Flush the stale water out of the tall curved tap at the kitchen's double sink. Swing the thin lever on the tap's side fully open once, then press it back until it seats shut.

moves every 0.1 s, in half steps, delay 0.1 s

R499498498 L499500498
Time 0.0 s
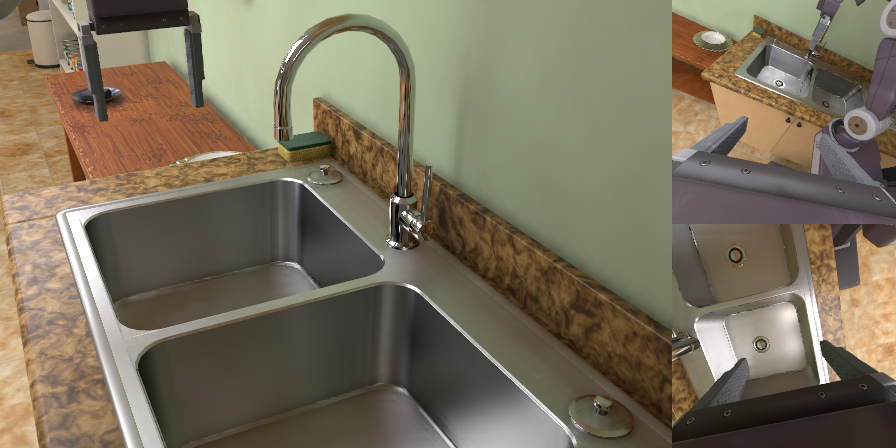C527 R442576478500600500410500457110e417524421 L325559427568565533553487416110e314513352

R511500489504506499500
R530500478508514499492
R552500467515522499500
R567502462518528497488 L499498496
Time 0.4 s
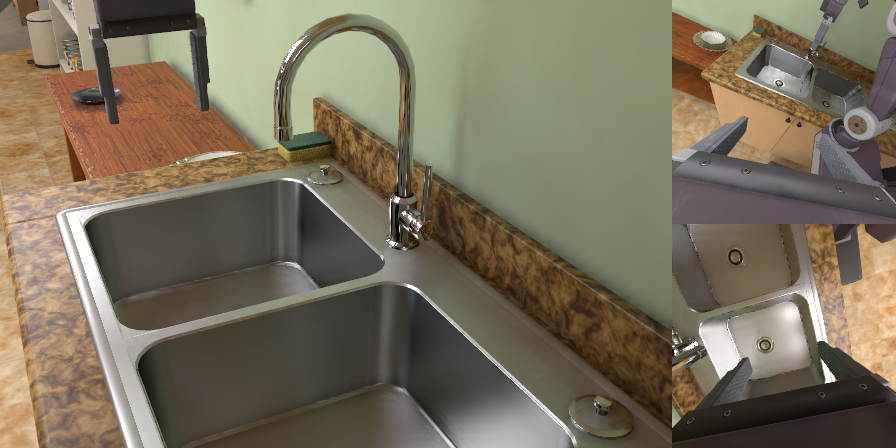C527 R446577475501600504407502463102e418522418 L325559427568566533553487416110e314513352

R577504460518532497500
R580504463518534497488
R583504466520534497500
R585504470520534497488
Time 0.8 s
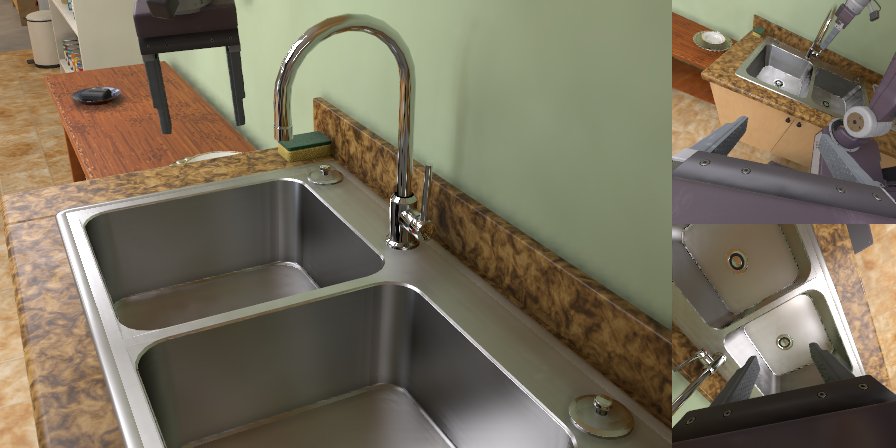C527 R462578468504598517401506486078e419519409 L325559427568565533553487416110e314513352

R587506475519534495500
R588506479518534495488
R589508487518534497500
R592510495520534497488
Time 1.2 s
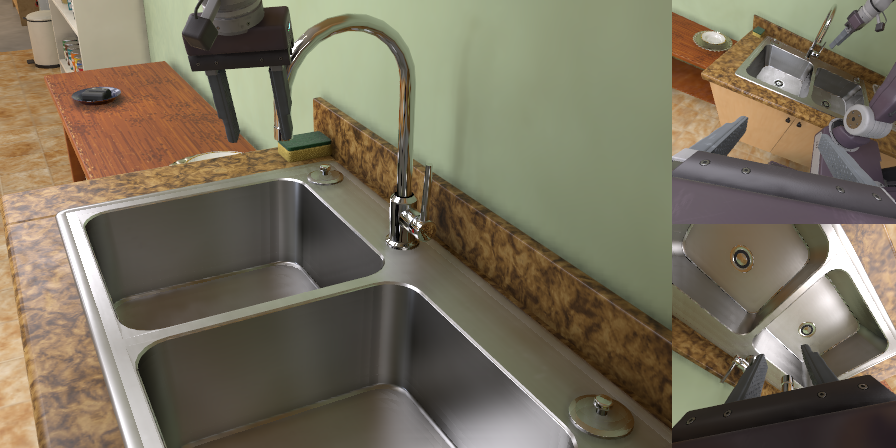C527 R481579463511595528401508511054e423518404 L325559427568565533553487416110e314513352

R591512504519534495500
R590514511519534495494
R587516520520534497500
R584518530520534497500
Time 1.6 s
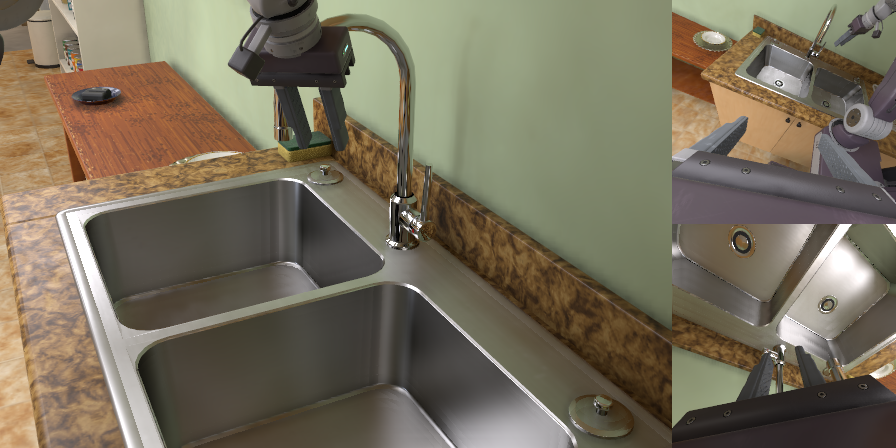C527 R500583464521590538407507536036e430521404 L325559427568565533553487416110e314513352

R580520542520534497500
R573522551519534495500
R564526561519534495500
R555528567521534494500
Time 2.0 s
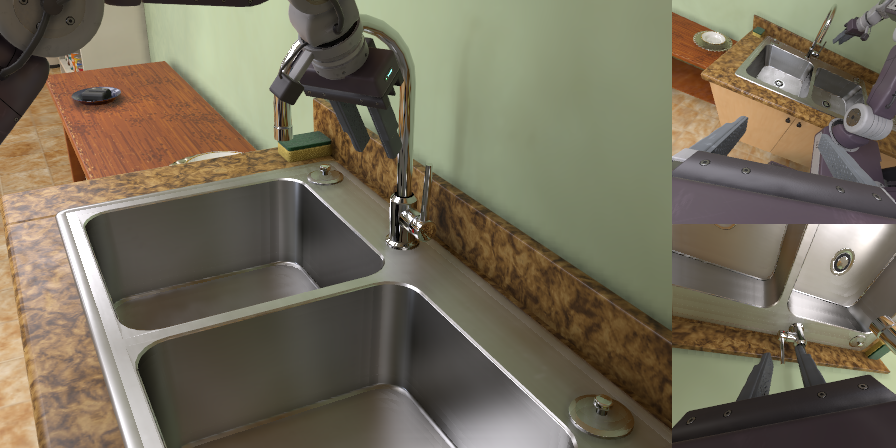C527 R516587472532584543418502557036e439528409 L325559427568566533553487416110e314513352

R546524564519530495500
R531520554516522496500
R516512537510514498500
R503504518
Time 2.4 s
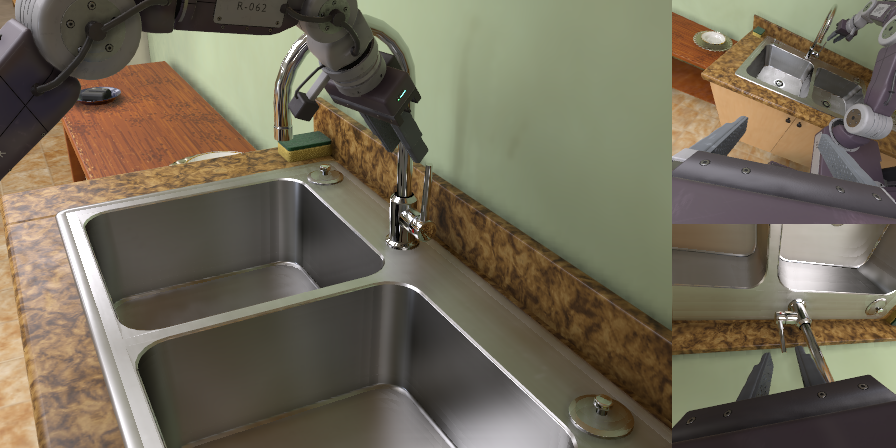C527 R525593484542579546431495572036e444535416 L325559427568566533553487416110e314513352

R498498505
hold
hold
R498498501
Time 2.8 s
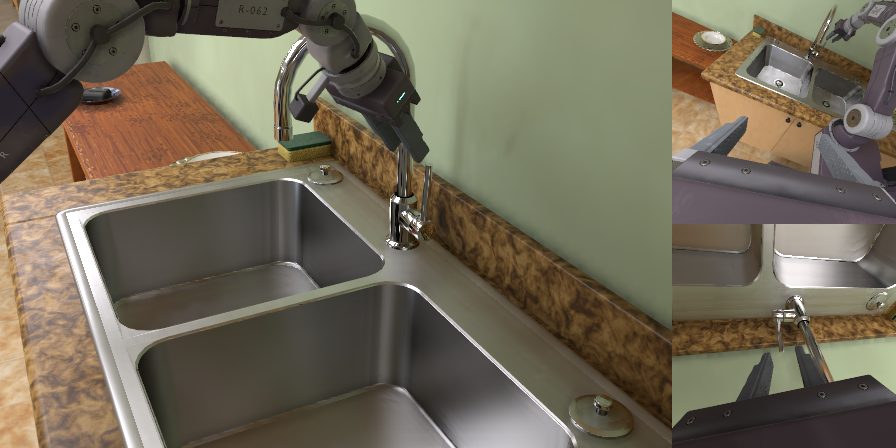C527 R526593485543578546432495573036e445536417 L325559427568566533553487416110e314513352

hold
R509514507501500497500
R526536518504500494500
R539554528506498493500
R543560535507498495488
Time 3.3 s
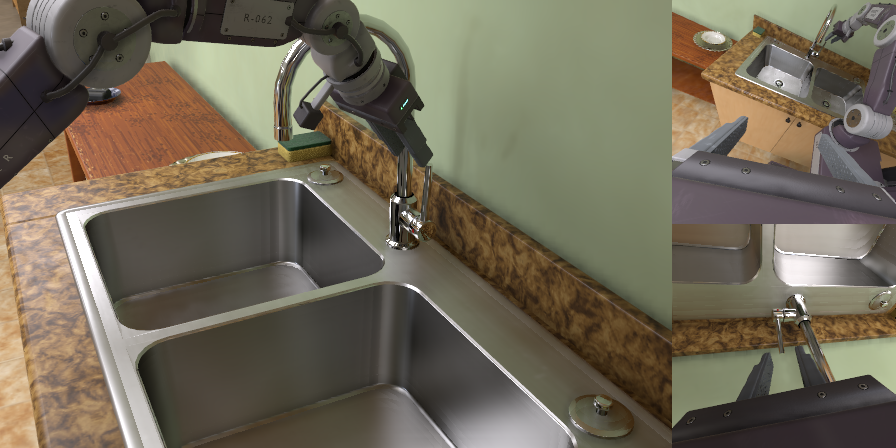C527 R528596487544577547431495573036e447538418 L325559427568565533553487416110e314513352

R536552531
R524536523501500497500
R511516511
R501504504
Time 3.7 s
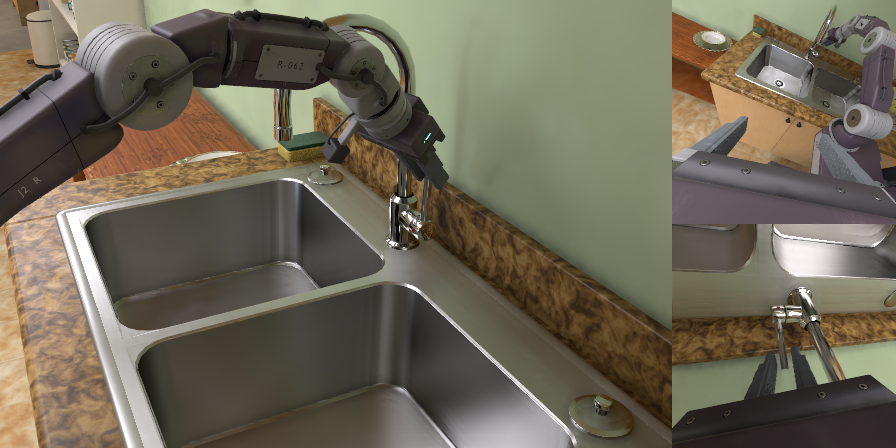C527 R536607493545575549431495572024e453550423 L325559427568566533553487416110e314513352

hold
R497498499502500499476
hold
hold
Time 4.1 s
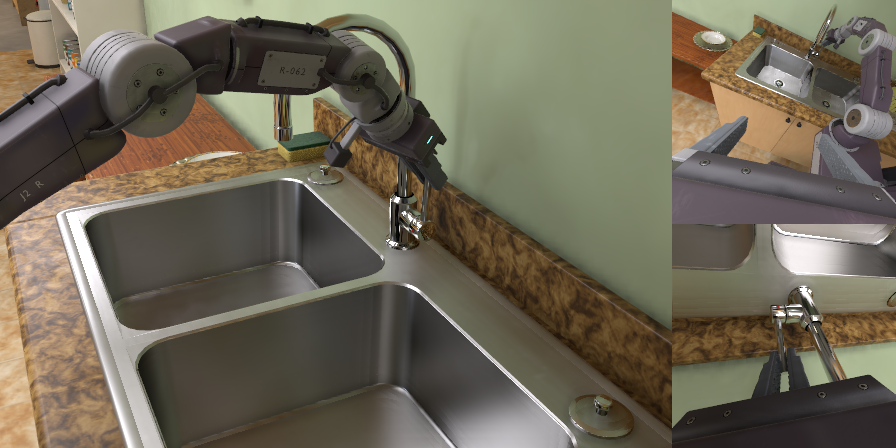C527 R536608494545574549431495572011e454551423 L325559427568565533553487416110e314513352

hold
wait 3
R496496500
hold
hold
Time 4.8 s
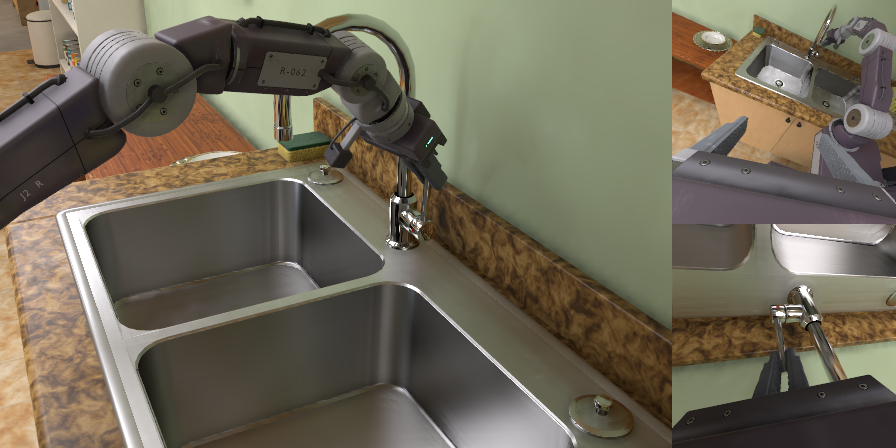C527 R536608494545574550431494572011e453550423 L325559427568566533553487416110e314513352

hold
R490496495497500497500
R479498491492500495500
R468500482486498492500
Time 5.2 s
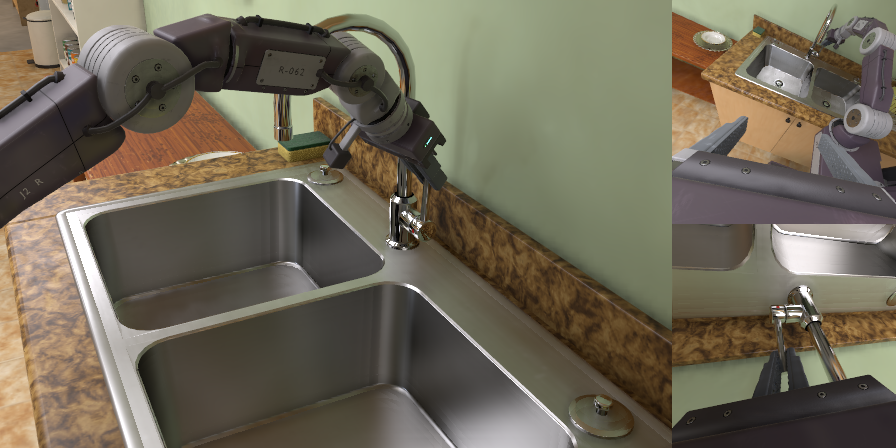C527 R536608494546574549431495572012e453550423 L325559427568566533553487416110e314513352

R457504478484498491500
R455510477481500490500
R455514477479502489500
R457518478481504490500
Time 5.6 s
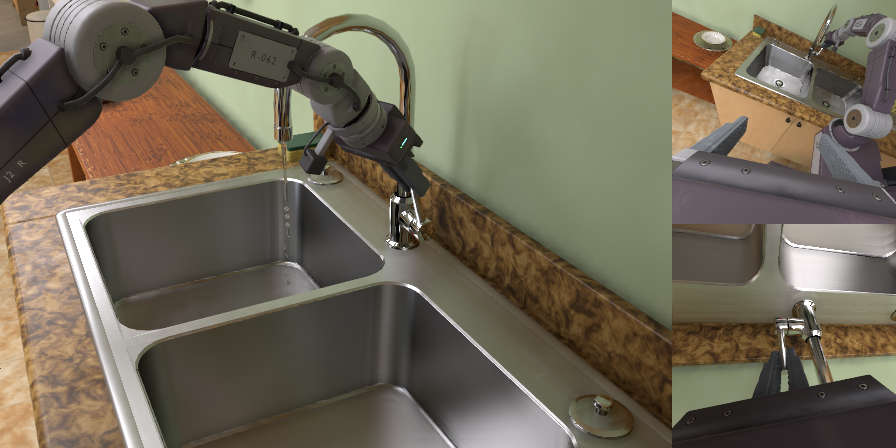C527 R529610490551575543431505572012e447541422 L325559427568566533553487416110e314513352

R463520482484506491500
R471518485486506492500
R477516490487504494500
R483510494490504497500
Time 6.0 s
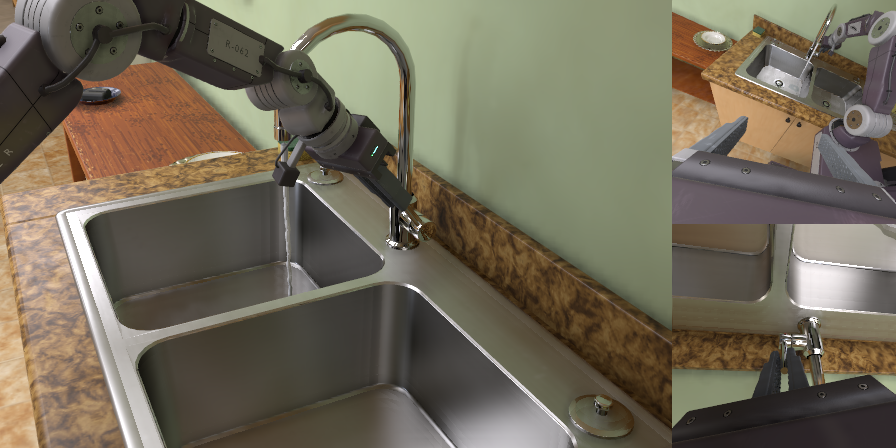C527 R523613486556575535434515574012e442537423 L325559427568566533553487416110e314513352

R488506496493504498500
hold
hold
hold
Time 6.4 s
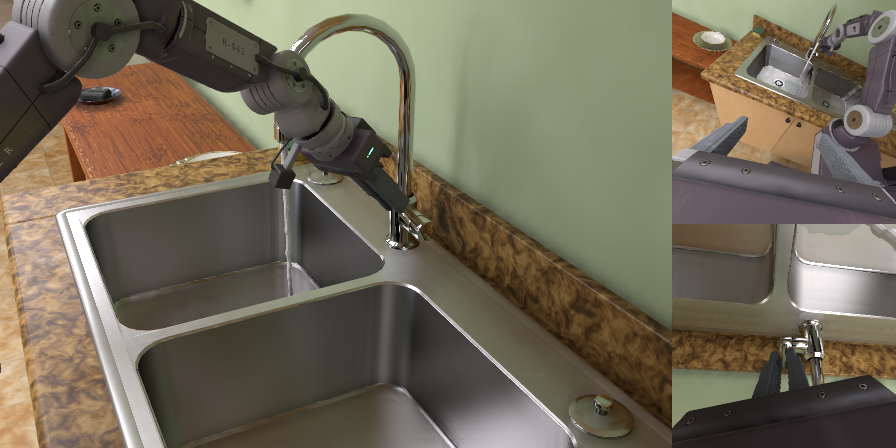C527 R523614486557575534435517574012e441536423 L325559427568566533553487416110e314513352

R494500500498502501500
R502492506501498504500
R516482513505496507500
R529472521511494506500
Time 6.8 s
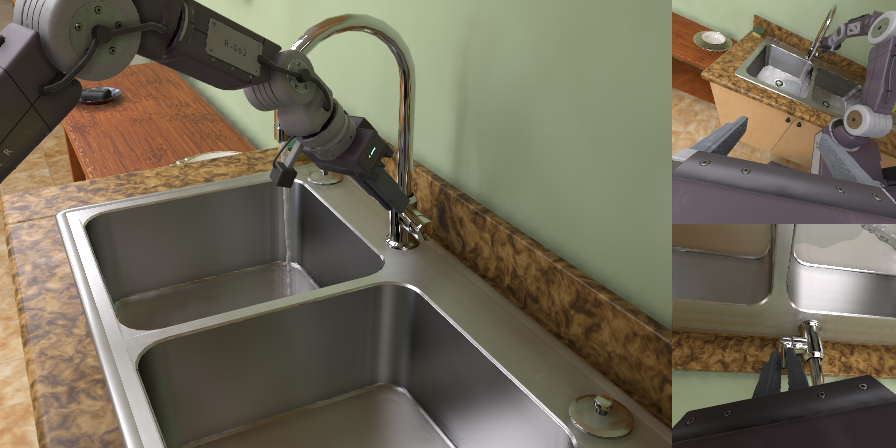C527 R523614486555576534434515573012e441537423 L325559426568565533553487416110e314514352

R540470527517494506500
R544474530520494507500
R543480529519496506500 L498500501
R538486526517498506500
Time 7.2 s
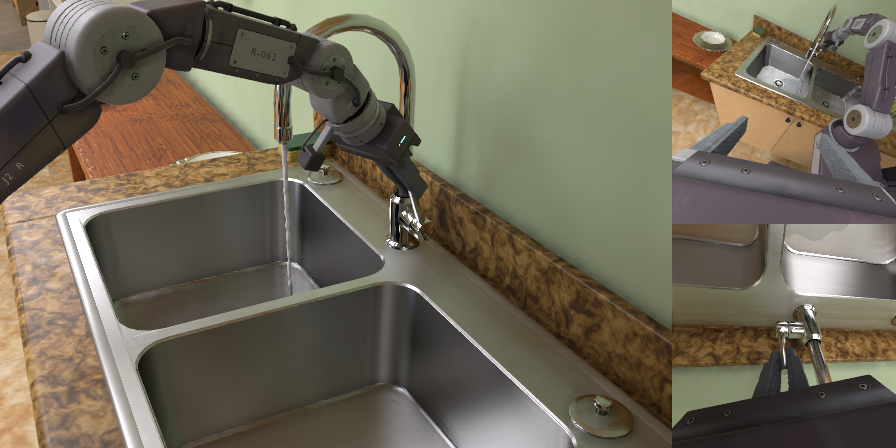C527 R530609490548577543430504572012e447543423 L325559427568565533553487416110e314513352

R534490521515500505500
R529492519514502503500
R523494515511502502500
R515496511
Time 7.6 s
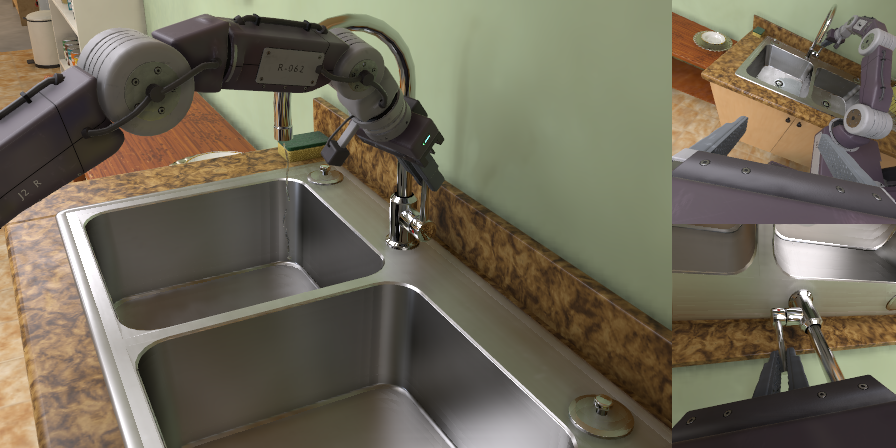C527 R535608493544576548431495572012e453550423 L325559427568565533553487416110e314513352

R510496509
R509496507506502498500
hold
hold
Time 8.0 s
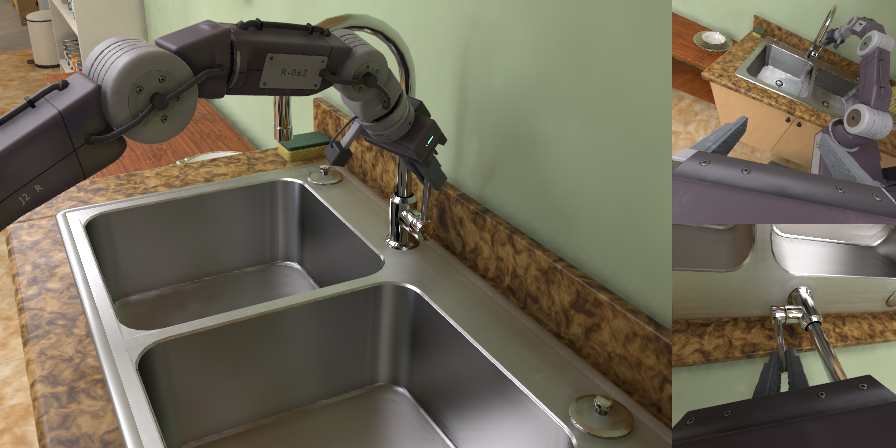C527 R536608494545575549431494572012e454553424 L324559426568565533553487416110e314513352

hold
R509496507504500500525
hold
hold
